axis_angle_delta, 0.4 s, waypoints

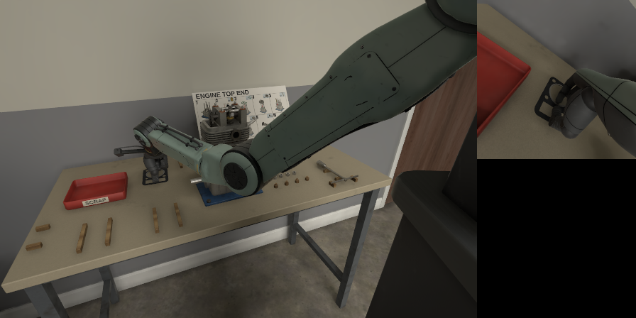R 529 586 756, 2 1 -100, 94 35 2, 1, tips 22 42 127, 24 71 129, 8 54 76, -13 51 68. Base. Camera -214 221 1218, 89 7 -45, 8 -100 -1

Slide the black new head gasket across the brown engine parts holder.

position: -3.0 -0.8 -0.4; rotation: -0.03 0.01 -1.00 15.0; gripper: 0.0; thumb: 0.0 0.4 -0.1; index: 0.1 -0.4 -0.1; middle: 0.0 0.0 0.0; ring: -0.1 0.1 -0.1
base: 0.0 0.0 0.0
